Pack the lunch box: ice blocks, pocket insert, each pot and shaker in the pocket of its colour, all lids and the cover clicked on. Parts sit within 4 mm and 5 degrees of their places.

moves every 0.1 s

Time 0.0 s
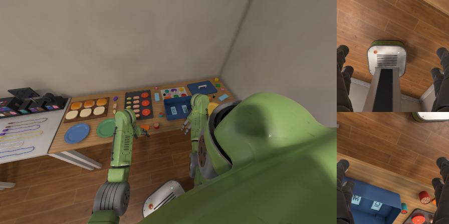C552 R542674350500600500418500442126t518426647i518574647m482574647r482426647e533627275 L450674325500600500582500558126t518574647i518426647m482426647r482574647e451627249 E464552

R500499499 L500499499
E510502
E535508
E569515
E598522
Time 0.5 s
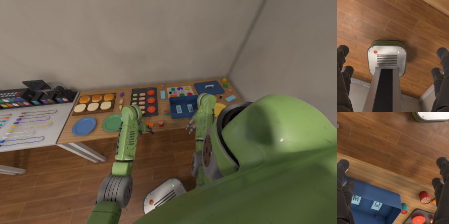C554 R555673345500600500413500451126t518426647i518574647m482574647r482426647e538626272 L460673330500600500587500549126t518574647i518426647m482426647r482574647e453626255 E470554

E613525
R499499498 L499500498 E607524
E583519
hold
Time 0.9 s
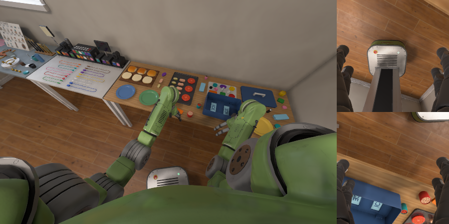C559 R598672312500600500400500493126t518426647i518574647m482574647r482426647e552625253 L506672338500600500600500507126t518574647i518426647m482426647r482574647e468625273 E495559

hold
hold
hold
hold
L499499499
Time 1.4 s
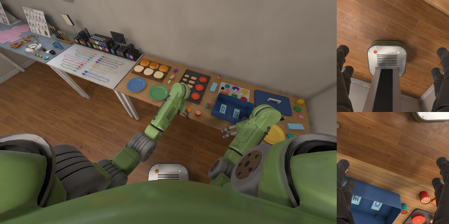C560 R604671304500600500400500501126t518426647i518574647m482574647r482426647e553624249 L514671338500600500600500499126t518574647i518426647m482426647r482574647e471624276 E500560

hold
L499498499
R499498499e501502501 Le500502501
Re501505501 L499499499e501506502
R499499499e502507502 Le501508502
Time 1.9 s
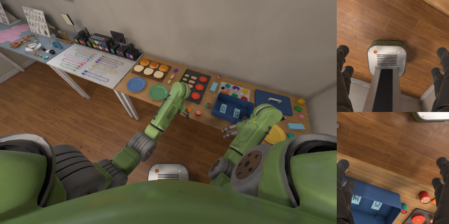C560 R604669305500600500400500501126t518426647i518574647m482574647r482426647e553623249 L514669338500600500600500499126t518574647i518426647m482426647r482574647e471624276 E500560

R499500499e502507502 L499500499e501507502
Re501505502 Le501505502
hold
hold
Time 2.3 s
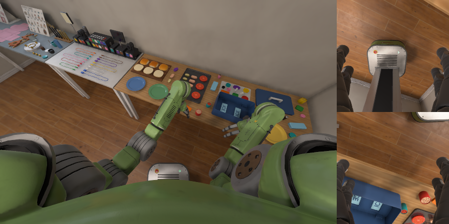C560 R604667304500600500400500501126t518426647i518574647m482574647r482426647e553623249 L514667338500600500600500499126t518574647i518426647m482426647r482574647e472624276 E500560

hold
hold
R499500499 L499500499
R499505499e500505500 L499505499e500505500
R499512499e500513500 L499512499e500513500
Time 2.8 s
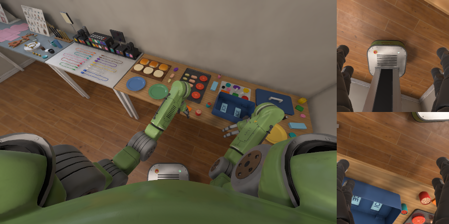C560 R604668305500600500400500501126t518426647i518574647m482574647r482426647e553623249 L514668338500600500600500499126t518574647i518426647m482426647r482574647e472623276 E500560

R499520499e500521500 L499520499e500521500
R499525499e500525500 L499526500e500525500
R499528499e500527500 L499528500e500526500
R499526499e500526500 L499526499e500525500
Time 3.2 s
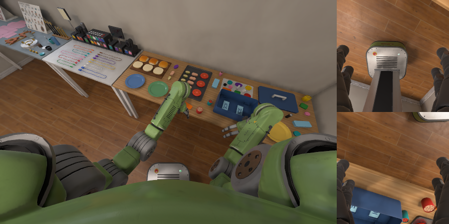C560 R604669304500600500400500501126t518426647i518574647m482574647r482426647e553623249 L514669338500600500600500499126t518574647i518426647m482426647r482574647e472623276 E500560

R499523499e500524500 L499523499e500524500
R500521499e500523500 L499522498e500523500
R499518499e501521501 L499519499e500521500
R499512499e501516501 L499512499e501516501
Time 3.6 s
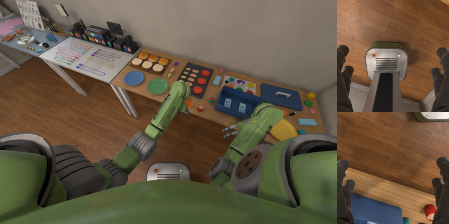C560 R604668304500600500400500501126t518426647i518574647m482574647r482426647e553623249 L514668338500600500600500499126t518574647i518426647m482426647r482574647e472623276 E500560

hold
hold
R499499499
hold
hold
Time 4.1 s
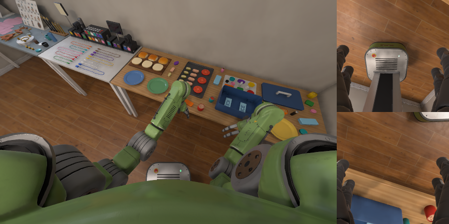C560 R604668305500600500400500501126t518426647i518574647m482574647r482426647e554624249 L514668338500600500600500499126t518574647i518426647m482426647r482574647e472624276 E500560

L491499502500498500500t500499500i500501500m500501500r500499500
L480499506500495500500t500497500i500503500m500503500r500497500
L466500512500491500500t500496501i500506502m500506502r500494502
L456500515500489500500t500489503i500516504m500516504r500484504
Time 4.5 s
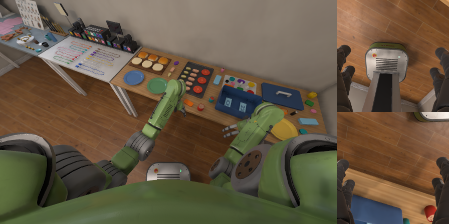C560 R604668305500600500400500501126t518426647i518574647m482574647r482426647e553624249 L507668341500600500600500506126t518571647i518429647m482429647r482571647e469624277 E500560

L450500518500487500500t500497500i500503500m500503500r500497500
L449500518500486500500t500495501i500508502m500508502r500492502
L449499519501486500500t500504498i500494497m500494497r500506497
L448499518501487500500t500499499i500499498m500499498r500501498
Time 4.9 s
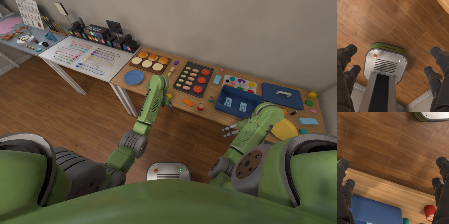C560 R604668304500600500400500501126t518426647i518574647m482574647r482426647e554624249 L487668348501600500597499525113t518566648i518437649m482437649r482563649e462625278 E500560

L448500518500487501500t500498499
L448500518500486501500t500494499i500502499m500502499r500498499
L449499519500486501500i500503499m500503499r500497499
L449500518500487500500t500497500i500504501m500504501r500496501
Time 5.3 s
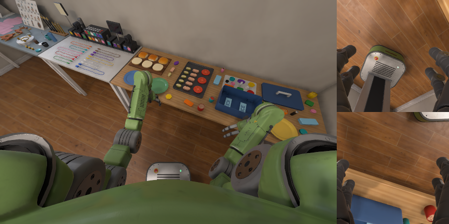C560 R604668304500600500400500501126t518426647i518574647m482574647r482426647e554624249 L466668356501600499590500543108t518561647i518437647m482437647r482563647e455624283 E500560

L452499517501488500500t500489501i500518502m500518502r500482502
L456500515501488501500t500498500i500504500m500504500r500496500
L468499511501491501500i500498499m500498499r500502499
L479499507500495501500t500497501i500505500m500505500r500495500
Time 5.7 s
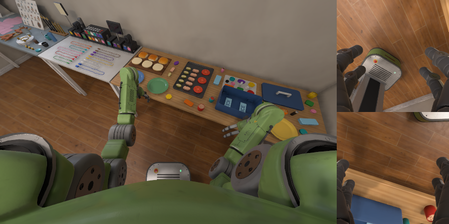C560 R604668304500600500400500501126t518426647i518574647m482574647r482426647e554624249 L449668363501600500582499557097t518557647i518445647m482445647r482555647e449622288 E500560

L490499503t500501500i500498499m500498499r500502499
hold
Lt500503499i500495499m500495499r500505499
L501499498501499500500
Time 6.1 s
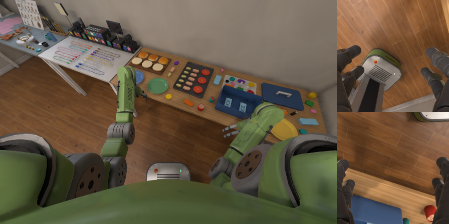C560 R604668304500600500400500501126t518426647i518574647m482574647r482426647e554624249 L446668364500600500581500558098t518558647i518444647m482444647r482556647e448622289 E500560

hold
L500500499500500500500
hold
hold
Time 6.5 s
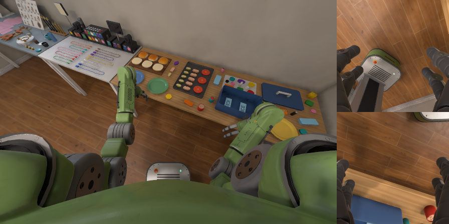C560 R604668304500600500400500501126t518426647i518574647m482574647r482426647e554624249 L446668364500600500581500559099t518558647i518443647m482443647r482557647e449622289 E500560

hold
hold
L500499498
L499498498
hold
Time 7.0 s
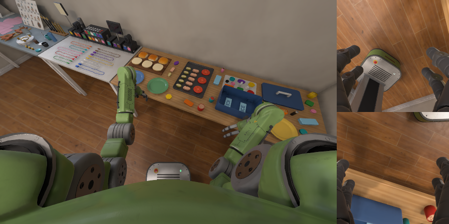C560 R604668304500600500400500501126t518426647i518574647m482574647r482426647e554624249 L446667364500600500581500559099t518558647i518443647m482443647r482557647e448622289 E500560

hold
L500500499
hold
B501499499
B505494496
B511488492
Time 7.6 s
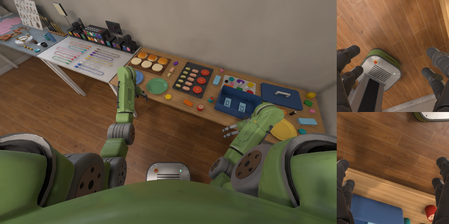C560 R605667305500600500400500501126t518426647i518574647m482574647r482426647e554624250 L447668364500600500581500559099t518558647i518443647m482443647r482557647e449622289 E500560

B518481488
B524475484
B530469481
B534463477
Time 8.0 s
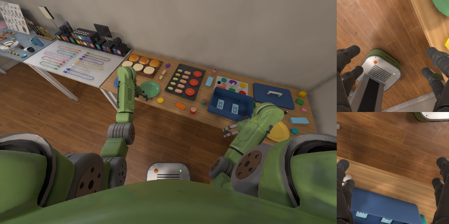C560 R605668305500600500400500501126t518426647i518574647m482574647r482426647e553624248 L447668364500600500581500559099t518558647i518443647m482443647r482557647e447622287 E500560

B538458474
B542454471
B545451469
B547448467
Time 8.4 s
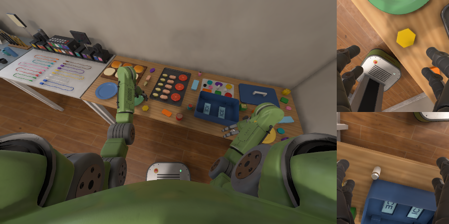C560 R604668305500600500400500501126t518426647i518574647m482574647r482426647e552624248 L446668364500600500581500559099t518558647i518443647m482443647r482557647e446622286 E500560

B548446466
B550445465
B550445465
B550445465
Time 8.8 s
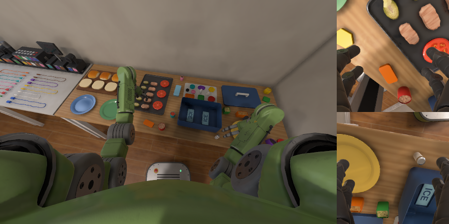C560 R604668304500600500400500501126t518426647i518574647m482574647r482426647e551624247 L446668364500600500581500559099t518558647i518443647m482443647r482557647e445622285 E500560

B548447466
B547449468
B544452470
B541456472
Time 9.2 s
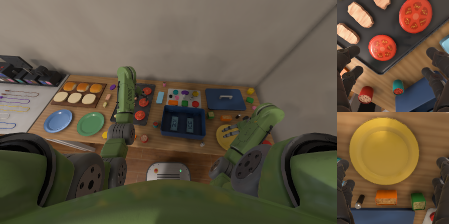C560 R604668304500600500400500501126t518426647i518574647m482574647r482426647e551624247 L446668363500600500581500559099t518558647i518443647m482443647r482557647e445622285 E500560

B536461475
B531466478
B527471482
B521477485
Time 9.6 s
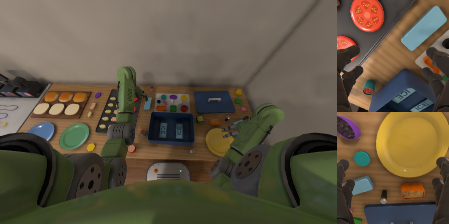C560 R604668304500600500400500501126t518426647i518574647m482574647r482426647e551624247 L446668363500600500581500559099t518558647i518443647m482443647r482557647e446622286 E500560

B516483489
B509490493
hold
hold
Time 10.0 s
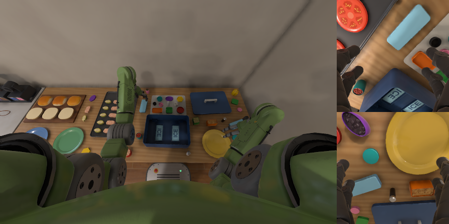C561 R603668304500600500400500501126t518426647i518574647m482574647r482426647e553624248 L445668363500600500581500559099t518558647i518443647m482443647r482557647e447622288 E500560

hold
hold
hold
hold
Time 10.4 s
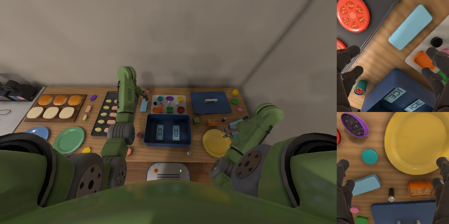C560 R604668305500600500400500501126t518426647i518574647m482574647r482426647e554624249 L446668364500600500581500559099t518558647i518443647m482443647r482557647e449622289 E500560

hold
R500499499
hold
hold
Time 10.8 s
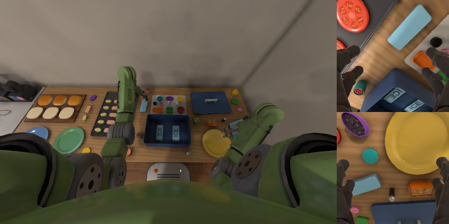C560 R604668304500600500400500501126t518426647i518574647m482574647r482426647e554624249 L446668364500600500581500559099t518558647i518443647m482443647r482557647e448622289 E500560

R503501503500505500500t500501500i500499500m500499500r500501500
R508502508500509500500t500503501i500495502m500495502r500505502
R511503511500512500500t500513504i500481505m500481505r500519505
R511503511500512500500t500504500i500496500m500496500r500504500
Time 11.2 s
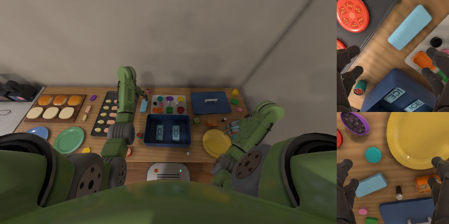C560 R607669308500600499401500514113t518434649i518563650m482563650r482437650e557625252 L446668364500600500581500559099t518558647i518443647m482443647r482557647e448622289 E500560

R510503510500512500500i500501498m500501498r500499498
R510502510501512500500t500498498i500505497m500505497r500495497
R510503510501513499500t500502499i500500498m500500498r500500498
R510503510501513499500t500504499i500498499m500498499r500502499
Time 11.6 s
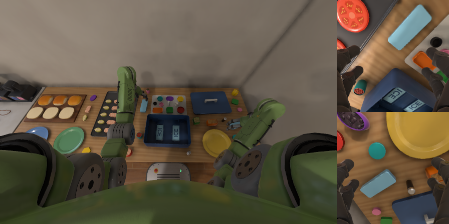C560 R612670312500600500405500531115t518434647i518565647m482565647r482435647e561626257 L446668364500600500581500559099t518558647i518443647m482443647r482557647e448622289 E500560

R510503510500512500500t500505499i500496499m500496499r500503499
R510502511500512500500t500504500i500496500m500496500r500504500
R510502511500512500500t500503500i500495500m500495500r500505500
R510503510500512500500t500502500i500495500m500495500r500505500
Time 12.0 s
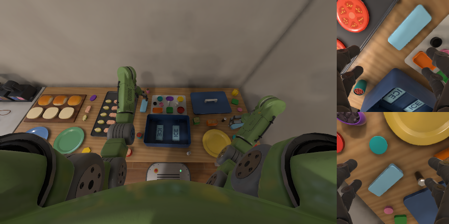C560 R616672317499600500412500547105t518439647i518560647m482560647r482440647e565627261 L446668364500600500581500559099t518558647i518443647m482443647r482557647e448622288 E500560

R510503510501513500500t500502500i500495500m500495500r500505500
R510502510501513499500t500503500i500495500m500495500r500505500
R510502510500512499500t500503500i500495500m500495500r500505500
R509503510500512500500t500505500i500495500m500495500r500505500
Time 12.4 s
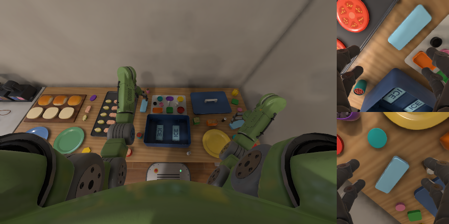C560 R620673322500600499422500562095t518443647i518554646m482554646r482446646e569627266 L446668364500600500581500559099t518558647i518443647m482443647r482557647e448622288 E500560

R509503510501512500500i500495500m500495500r500505500
R510502510501512499500t500506500i500495500m500495500r500505500
R510502510500512499500t500503500i500496500m500496500r500505500
R510503510500512500500t500505500i500495500m500495500r500505500
